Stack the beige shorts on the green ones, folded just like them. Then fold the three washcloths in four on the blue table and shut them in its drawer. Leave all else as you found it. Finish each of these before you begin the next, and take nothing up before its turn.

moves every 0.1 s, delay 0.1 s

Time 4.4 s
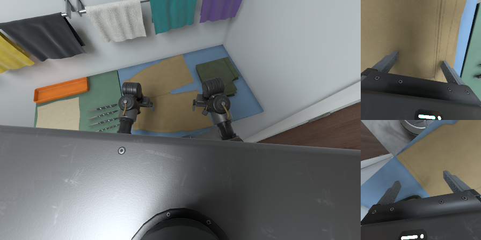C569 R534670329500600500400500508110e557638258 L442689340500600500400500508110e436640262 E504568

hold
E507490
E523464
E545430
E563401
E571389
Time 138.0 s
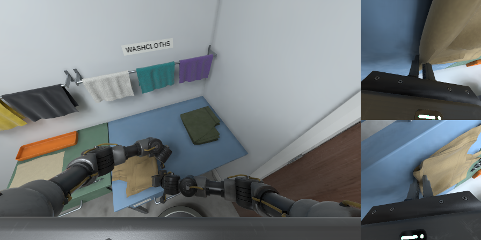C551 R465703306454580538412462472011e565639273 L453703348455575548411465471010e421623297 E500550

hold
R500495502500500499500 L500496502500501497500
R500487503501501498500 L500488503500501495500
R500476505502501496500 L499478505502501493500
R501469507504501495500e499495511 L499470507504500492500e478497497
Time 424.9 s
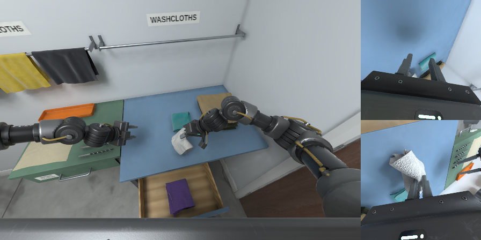C551 R502645337441580514420445474008e600598309 L439648348535574558519434573043e358570288 E500550

B500500485
R497500500 L497500499
hold
hold
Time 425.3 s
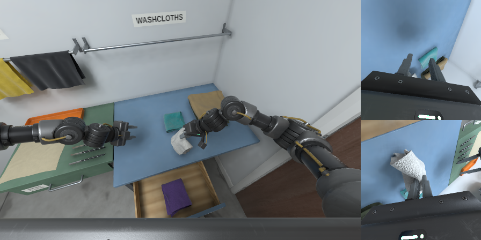C551 R501645337441580514420446474008e599598309 L439648348535574558519434573043e358570288 E500550

hold
hold
hold
hold
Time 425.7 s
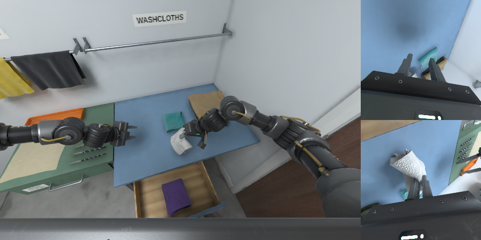C551 R501645337441580514420446474008e599598309 L438648348535574558519434573043e358570288 E500550

hold
hold
hold
hold
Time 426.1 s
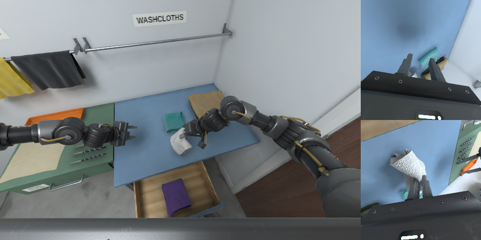C551 R501645337441580514420446474008e599598309 L438648348535574558518434573043e358570288 E500550

hold
hold
hold
hold
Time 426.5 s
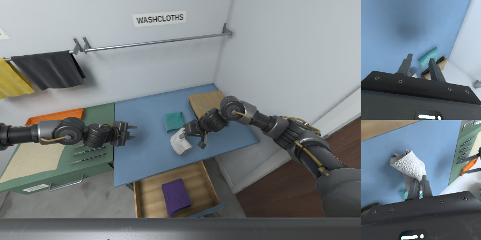C551 R501645337441580514420446474008e599598309 L438648348535574558519434573043e358570288 E500550

hold
hold
hold
L506501505500503502503
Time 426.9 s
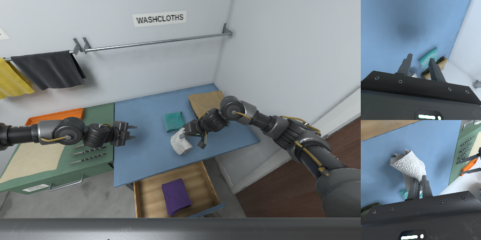C551 R501645337441580514420446474008e599598309 L438648348535574558519434573043e358570288 E500550

L513503511499506505504
L523505519499510509500
L528507523498512512500
L530507525499514514500
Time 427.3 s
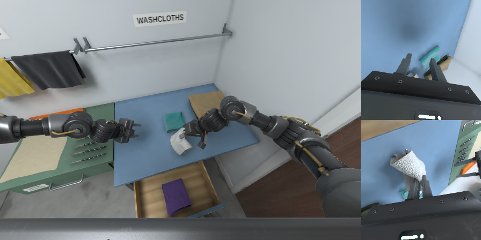C551 R501645337441580514420446474008e599598309 L444649353534577554530437571047e363570294 E500550

L528507524499515514500
L526506522500516513500
L525506522500516513504e541490532
L524506522500516513500
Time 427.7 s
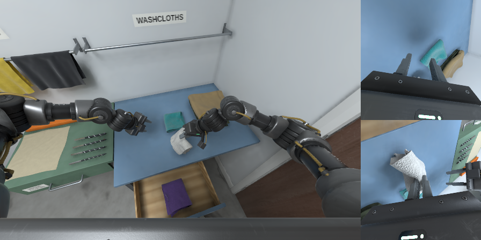C551 R501645337441580514420446474008e599598309 L454652362530583547554445563047e378568308 E500550

L523506521500516513505
L523505521500516513500
L522505521501515513506
L522505522501515513500
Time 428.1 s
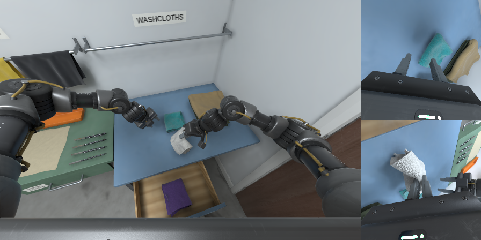C551 R501645337441580514420446474008e599598309 L463654370525588541574455550053e393564318 E500550

L522506521500515514500
L523505522500515514500
L523507522499514514500
L520513520499512512500
